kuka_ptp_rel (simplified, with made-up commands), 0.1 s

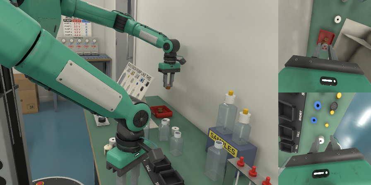R joints 72 68 -113 95 -103 52 -105, 481 -472 877, -1 0 -100, -67 -74 1, 38. L joints 75 28 -95 71 81 -74 -22, 688 180 966, 0 0 -100, -92 -39 0, 27. Torso joints 818. Base. Camera 480 -916 1280, 5 95 -31, 100 -4 3

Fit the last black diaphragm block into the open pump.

R: PTP_REL {A1 -0.21, A2 0.23, A3 0.49, A4 -2.43, A5 2.23, A6 -0.19, A7 0.48}
L: PTP_REL {A1 -1.59, A2 -1.16, A3 -0.80, A4 -2.56, A5 -0.28, A6 2.07, A7 -0.96}
L: GRIP(23.5)
